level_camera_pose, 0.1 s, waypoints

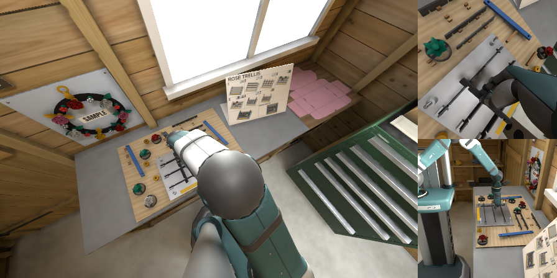R -153 707 228, -51 80 -32, 71 60 38, 0, tips 15 40 124, 24 53 125, 5 54 125. Base. Head 63 63. Camera 1585, 0 89 46, 100 0 0
R462677307449580468571560538000t500500500i500500500m500500500 B500500500 E500500

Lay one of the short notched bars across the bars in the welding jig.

R462681307451580466571559537000t502517493i498490496m500490495 B499500500 E497500
